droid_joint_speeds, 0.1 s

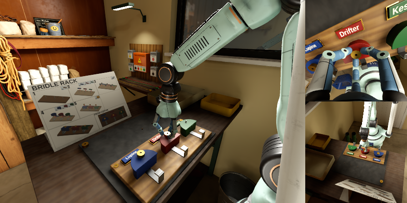R joints -15 -5 126 -4 48 148, 315 86 91, 0 0 -100, -64 -77 0, 26, tips 0 -20 147, 18 11 146, -19 10 147. Torso joints 132. Base. Camera -48 410 446, 75 -52 -41, -56 -83 0

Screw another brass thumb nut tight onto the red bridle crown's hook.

[0.00, 0.01, 0.00, 0.00, -0.02, -2.04, 0.78, 0.000, 0.000, 0.000, 0.000, 0.000, 0.000, 0.000, 0.000, 0.000, 0.000, 0.000, 0.000, 0.00]
